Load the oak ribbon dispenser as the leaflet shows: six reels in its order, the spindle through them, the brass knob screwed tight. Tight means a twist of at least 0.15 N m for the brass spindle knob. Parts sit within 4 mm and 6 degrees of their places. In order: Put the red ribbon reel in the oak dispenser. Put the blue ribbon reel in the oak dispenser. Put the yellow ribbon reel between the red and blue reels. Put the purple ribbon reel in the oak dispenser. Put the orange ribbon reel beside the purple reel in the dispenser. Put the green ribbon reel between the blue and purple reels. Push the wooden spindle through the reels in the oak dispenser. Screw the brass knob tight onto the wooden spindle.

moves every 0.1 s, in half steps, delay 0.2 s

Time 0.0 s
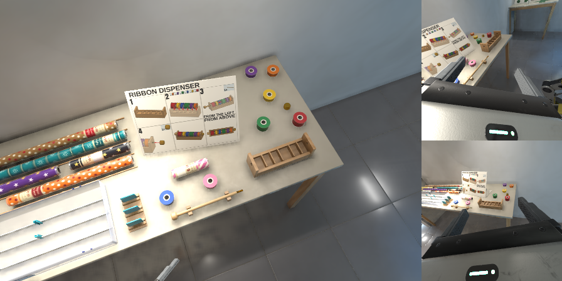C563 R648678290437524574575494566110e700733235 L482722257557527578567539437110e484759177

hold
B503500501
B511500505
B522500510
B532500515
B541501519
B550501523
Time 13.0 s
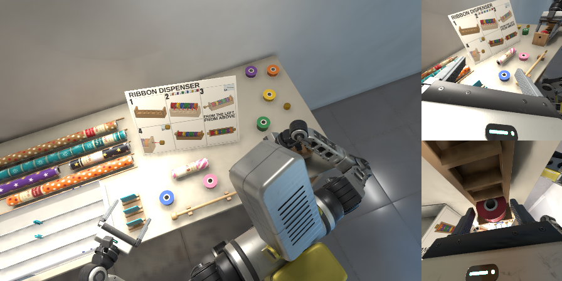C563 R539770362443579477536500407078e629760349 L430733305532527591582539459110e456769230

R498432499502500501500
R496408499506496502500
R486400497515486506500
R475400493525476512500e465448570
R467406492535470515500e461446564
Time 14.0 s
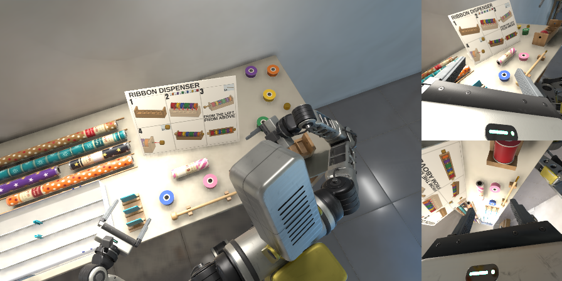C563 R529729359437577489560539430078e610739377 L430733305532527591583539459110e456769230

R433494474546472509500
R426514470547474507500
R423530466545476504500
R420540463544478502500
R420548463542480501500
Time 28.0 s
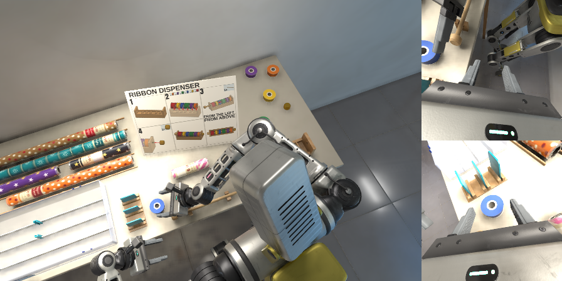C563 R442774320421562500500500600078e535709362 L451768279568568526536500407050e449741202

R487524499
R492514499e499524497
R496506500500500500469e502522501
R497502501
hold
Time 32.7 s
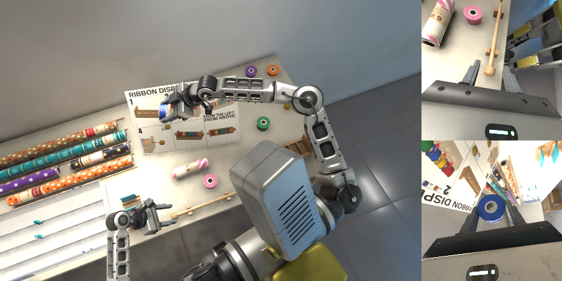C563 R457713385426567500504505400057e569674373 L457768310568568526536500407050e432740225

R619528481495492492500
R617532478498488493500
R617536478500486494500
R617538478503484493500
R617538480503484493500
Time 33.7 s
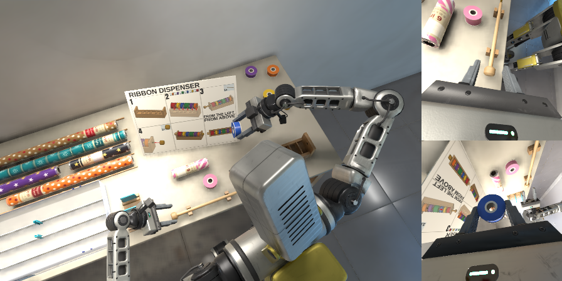C563 R522731376435574484522499402057e629689371 L457768310568568526536500407050e432740225

R617544480505486493500
R614548481503484493500
R603558483502486494500
R571574488502490494500
R539582493
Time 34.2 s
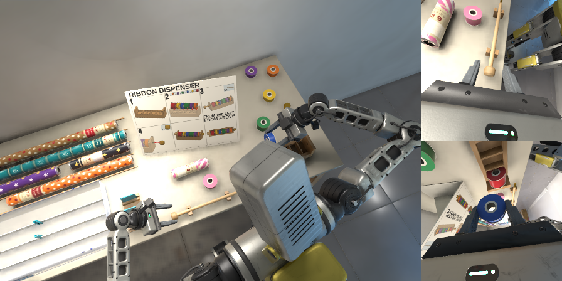C563 R552744370441577479534500406057e651711353 L457768310568568526536500407050e432740225

R516572498
R506550500503498499500
R502528501
R500512500
R499504502500500500500
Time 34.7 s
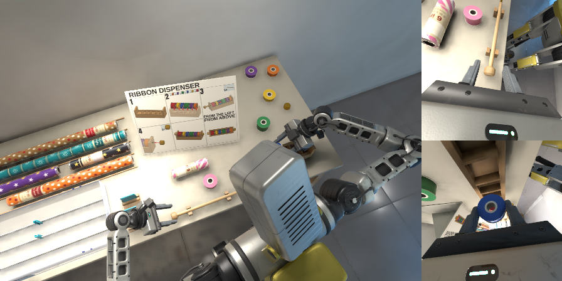C563 R558760370443579478537500407057e653715349 L457768310568568526536500407050e432740225

hold
hold
R501508498
R501520498
R503530499e501492503
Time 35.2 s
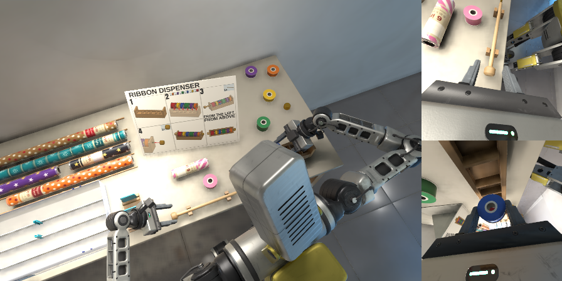C563 R558761370443579478537500407057e653715349 L457768310568568526536500407050e432740225

R503534499498502499500e499488504
R501530498
R499522502
R500514500
R500506500500500500521
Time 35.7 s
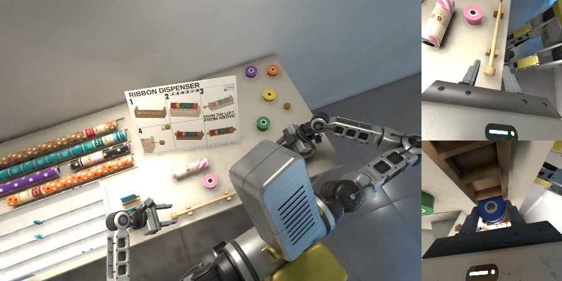C563 R558769369443579477536499407057e653713350 L457768310568568526536500407050e432740225

hold
hold
hold
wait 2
R500484500
R499466502504500501500
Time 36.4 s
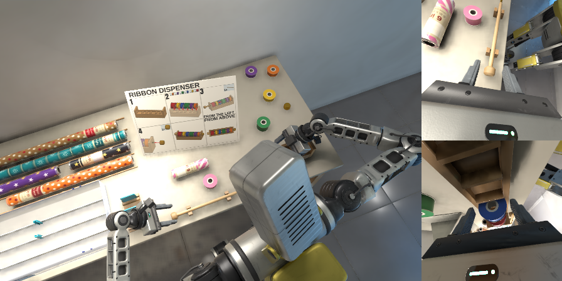C563 R558770369443579477536499407078e653713350 L457768310568568526536500407050e432740225

R495446518516498508500
R492434533529496513500
R490436543541494516500
R489444551550496515500
R491458557552496509500
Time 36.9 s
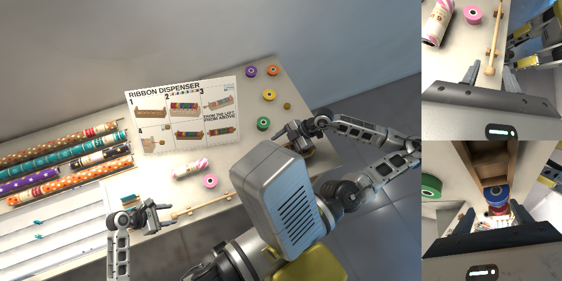C563 R557757374437577489537517409078e655715346 L457768310568568526536500407050e432740225

R492470559552496503500
R494486562553494497500
R495500564553494490500
R498508568553496484500
R499514566551496479500
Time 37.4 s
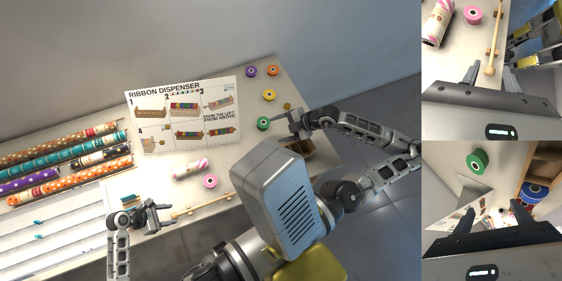C563 R554749390434572523541559431078e655714346 L457768310568568526536500407050e432740225

R500520566547496473500
R502524569544496468500
R502526569541496464500
R503526565538498461500
R506526564533498457500e455480551
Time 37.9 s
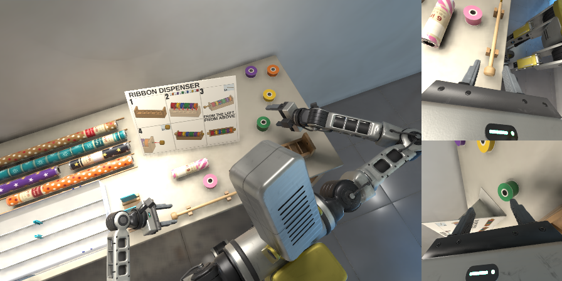C563 R554753409449568552560572465078e648710357 L457768310568568526536500407050e432740225

R506526564530498456500e448476553
R506526564527498452500e443476553
R507524560523498451500e436480550
R508524557519498450500
R509524555515500448500
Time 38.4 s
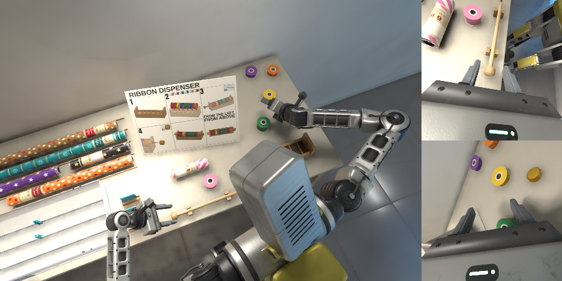C563 R554761427475566571587548486078e633704371 L457769310568568526536500407050e432740225

R509524550508500450500
R509522544505500453500e441504531
R506520534502500467500e453512523
R504522523501500481500
R503516514502500490500
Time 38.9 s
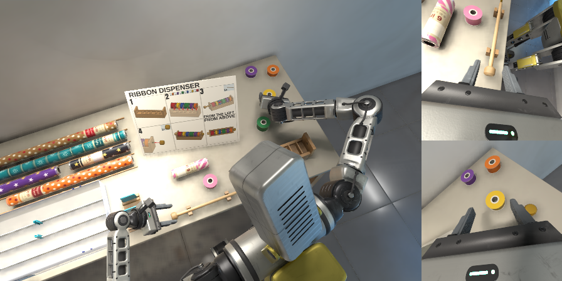C563 R557767441504562578599505491078e616703380 L457768310568568526536500407050e432740225

R502508507
hold
R500502500
hold
hold
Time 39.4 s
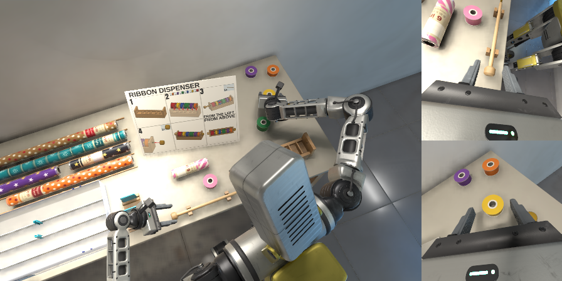C563 R557770444508561579600499490078e614704381 L457768310568568526536500407050e432740225

R502510507499500502500
R501522515
R501530520497502501500
R502532522
R502530518
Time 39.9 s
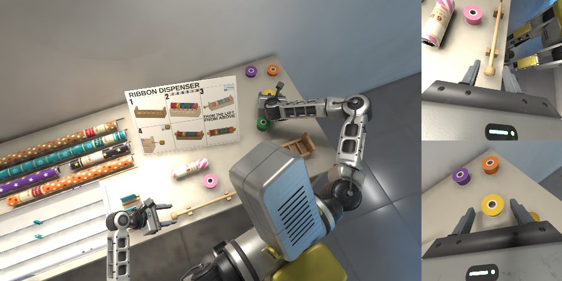C563 R557773446508562578600500490078e612706382 L457768310568568526536500407050e432740225

R501524513
R501512509
R500506504500500500469
hold
hold
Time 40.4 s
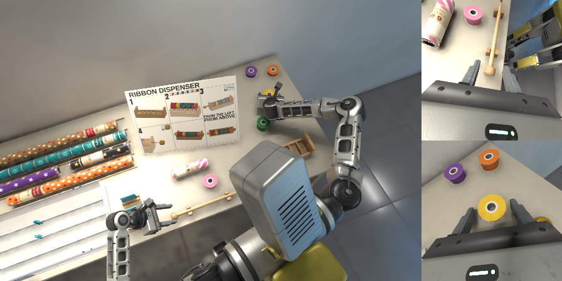C563 R558779450508562578599500489078e610709383 L457768310568568526536500407050e432740225

hold
R501498498
R501484498501500503500
R500470496500500506500
R495462479498500523500
R491460462495502541500e561484474
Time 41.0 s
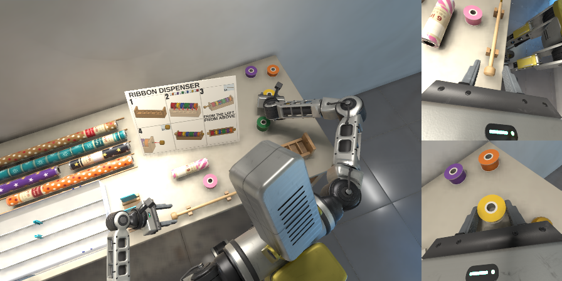C563 R557777450507562578599501490057e612707382 L457768310568568526536500407050e432740225

R490460453492502550500
R489464449489502551500
R488466446485504552500
R487466444481504550500
R485468439477506549500
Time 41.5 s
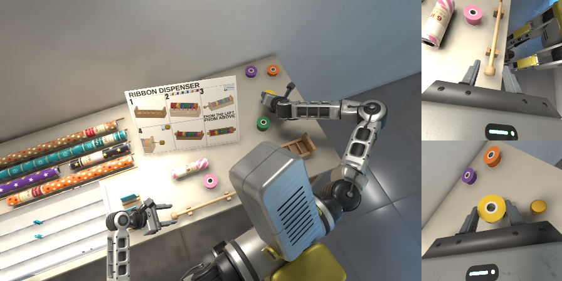C563 R555767438482566573591540486057e630707373 L457768310568568526536500407050e432740225

R484470436473506548500e547500460
R484470434471506547500
R483472432468506544500
R482474429465506540500
R482472429462506537500
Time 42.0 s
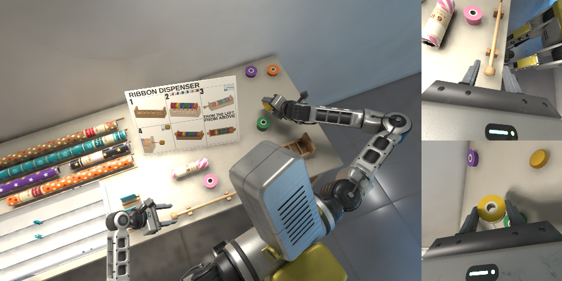C563 R551758420455568558563570467057e643708362 L457768310568568526536500407050e432740225

R483476427459506534500
R485480426456504530500
R488484425452504525500
R491488424450502519500
R495494423448500512500
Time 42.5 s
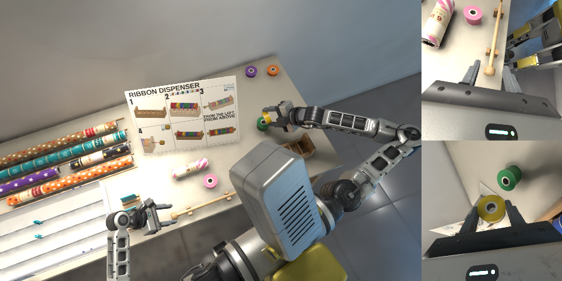C563 R547751400436568534537567436057e650711354 L457768310568568526536500407050e432740225

R499502423447498505500
R504510422446498496500
R508518424447498488500
R509522426451498483500
R510524433458498482500
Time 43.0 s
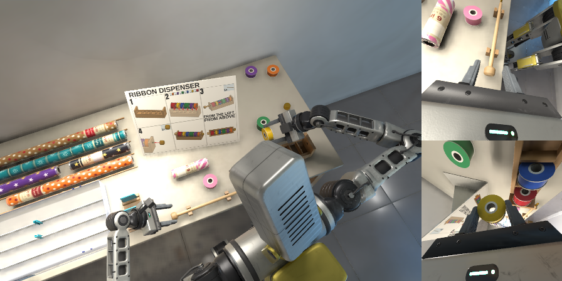C563 R547751379433574499534529411057e651711353 L457768310568568526536500407050e432740225

R506530455473498486500
R504532478488500491500
R503524493495500496500
R501514498
hold
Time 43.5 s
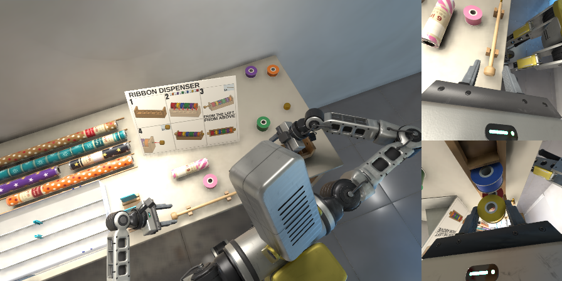C563 R549759366442579478536500407057e649711355 L457768310568568526536500407050e432740225

hold
hold
R500510500
R500522500
R500534500
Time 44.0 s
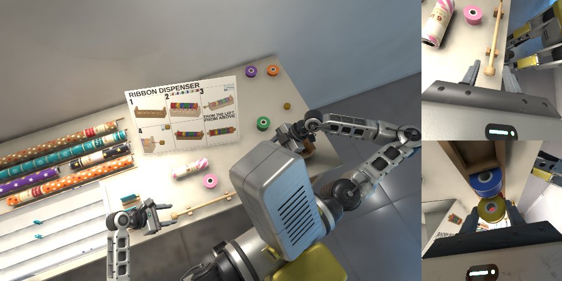C563 R549761366442579478536500407057e649711355 L457768310568568526536500407050e432740225

R500540500501500498500
R502534501
R502526501
R500516500
R500506500500500500521
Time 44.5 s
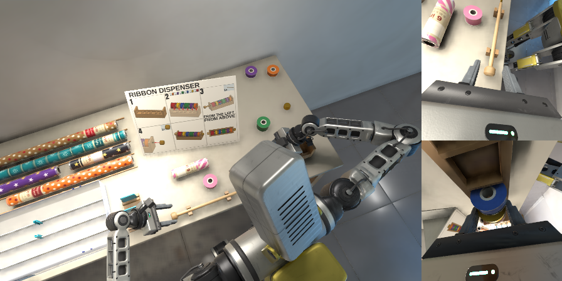C563 R549770366443579478536500407057e648711357 L457768310568568526536500407050e432740225

hold
hold
hold
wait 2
R500484500
R499466504504500501500
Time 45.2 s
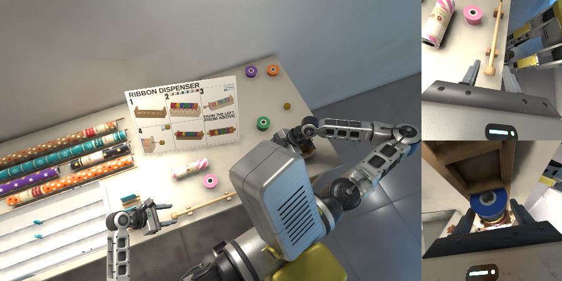C563 R549770366443579478536500407078e648711357 L457768310568568526536500407050e432740225

R492444521512494507500
R486432542525488514500
R484434560536486518500
R483442568542484518500
R480450574547482516500
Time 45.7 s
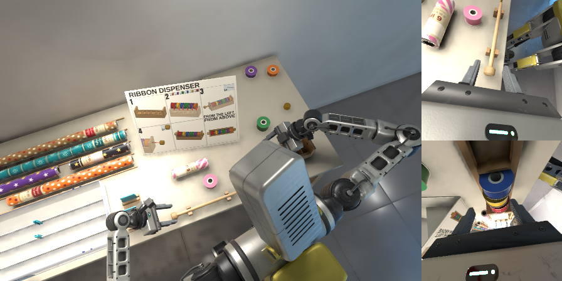C563 R548759371440578483540511409078e649710356 L457768310568568526536500407050e432740225

R480460576551484513500
R482472581551486507500
R484484586552488503500e484486520 Le501500498
R486498589552490498500
R487506591552490494500
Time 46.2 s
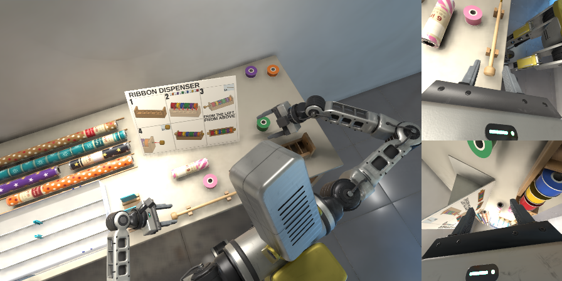C563 R542746394430571509550557435078e646708360 L457768310568568526536500407050e432740225

R487516591552490488500
R488520594551492483500
R490524595548494480500
R492526593547494477500
R492528593544494474500
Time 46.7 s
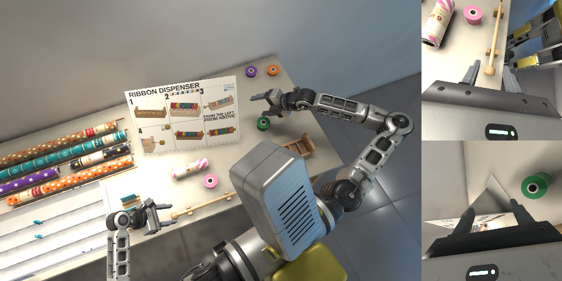C563 R538749419434566536561575474078e637706368 L457768310568568526536500407050e432740225

R495528592543494471500e450492535
R497528591543494467500
R500526590541494464500
R505528588538494463500
R510528587536494462500
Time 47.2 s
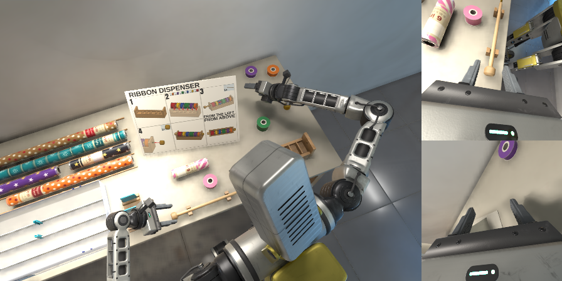C563 R536756445448562559580559508078e623705377 L457768310568568526536500407050e432740225

R513530584536494460500e444510524
R518532582535494460500e445512520
R518528577530496460500e444516517
R517528568525498462500e442520517
R512528552519498473500e453518512
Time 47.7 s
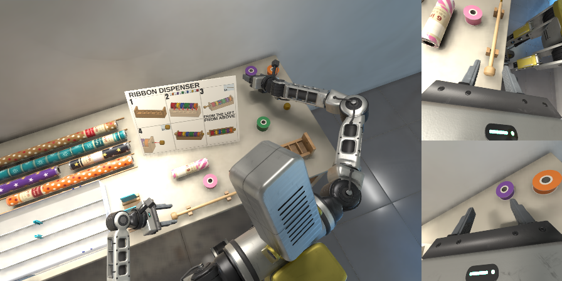C563 R538763468465554576594520529078e607708383 L457768310568568526536500407050e432740225

R506526534511500483500e464522505
R504518519e480518503
R501512509501500498500e489510502
Re496502500
hold
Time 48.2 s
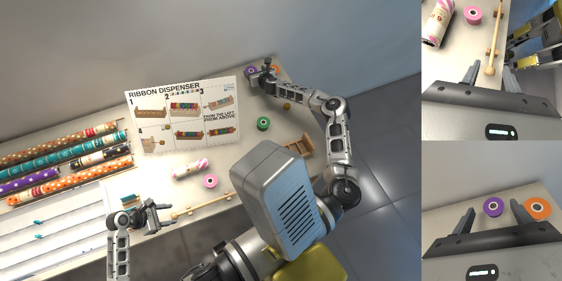C563 R540769479474550582595499531078e599712385 L457768310568568526536500407050e432740225

hold
hold
R498510506
R495522513
R491532518499500502500
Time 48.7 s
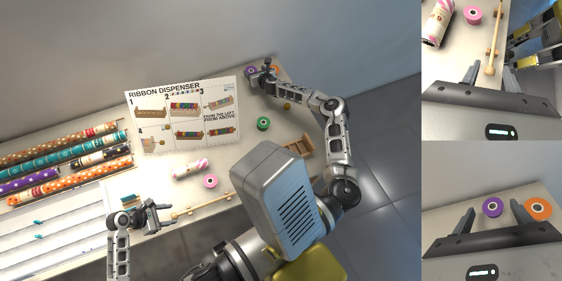C563 R540770480473550582595499531078e598713385 L457768310568568526536500407050e432740225

R490532522
R493530519
R497522514
R499514508
R499506504502500501469
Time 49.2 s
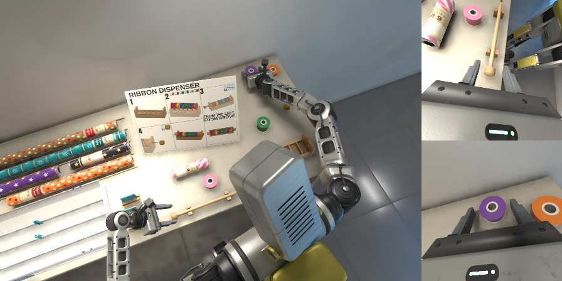C563 R538778485473550582595500531078e589720385 L457768310568568526536500407050e432740225

hold
hold
hold
R500496500
R501484498497502501500
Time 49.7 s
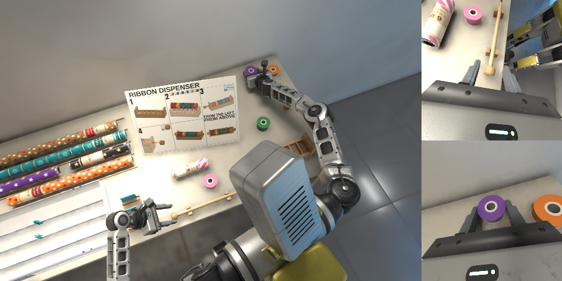C563 R538779485473550583595500531057e588721385 L457768310568568526536500407050e432740225

R504470491495502507500
R508464467486504520500e555454502
R512460445476508536500
R516460429467510543500
R518462424464512544500
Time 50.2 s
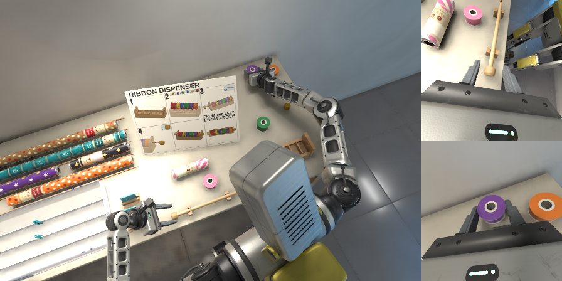C563 R540771478468554578595517526057e599712385 L457769310568568526536500407050e432740225

R519464422461514541500
R520466420459514540500e575472471
R524468415460514538500e576476465
R527470412460516538500
R530472409458514537500
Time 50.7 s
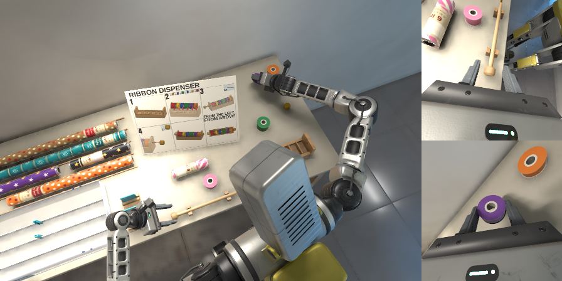C563 R546761457455564562582557500057e622704378 L457768310568568526536500407050e432740225

R533474408456514537500
R534476406457512535500
R536478405456512532500
R537480403453512527500
R537482403450510524500
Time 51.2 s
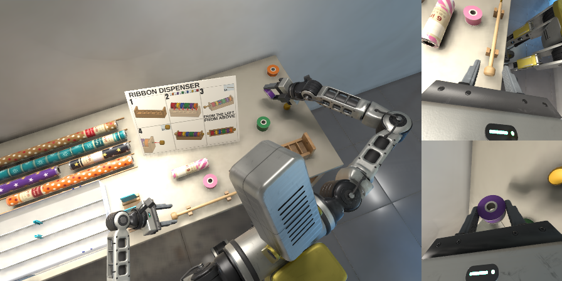C563 R555754431440568542557573463057e643708362 L457768310568568526536500407050e432740225

R537486403448510519500
R539490404446510514500
R537496403444510507500e525524452
R537502403443510498500e519522462
R536510405446510486500e513514473
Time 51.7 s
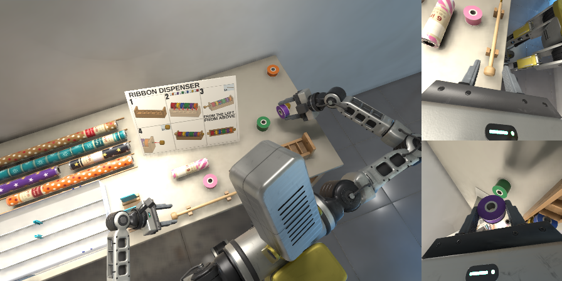C563 R566751405433573514541553426057e655714346 L457768310568568526536500407050e432740225

R536516407447510476500
R535518413453512471500
R534524421461512472500
R522530447476508480500
R510532474487504489500
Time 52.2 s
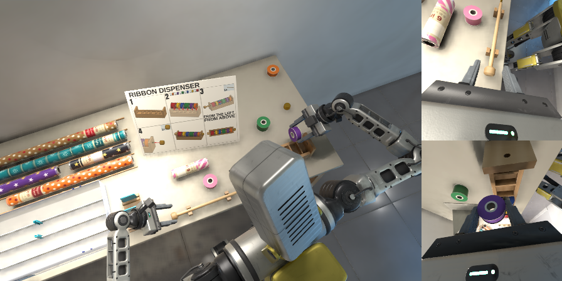C563 R576755380449585486537507408057e658716340 L457768310568568526536500407050e432740225

R504526491
R501514496
R503506499
hold
hold
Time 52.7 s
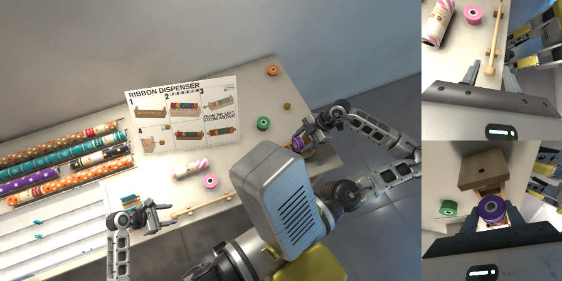C563 R578760377453586482536500407057e658716339 L457768310568568526536500407050e432740225

hold
R499510502501500498500
R501520503501500496500
R502530501500500496500
R502536501
R502532501e497508501
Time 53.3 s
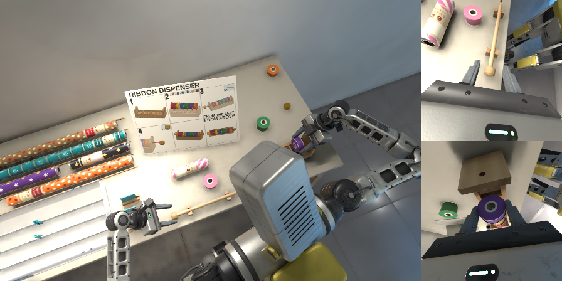C563 R578763377454587482536500407057e658715340 L457768310568568526536500407050e432740225

R502524501e501508498
R500514500
R500506500500500500521
R500502500
hold
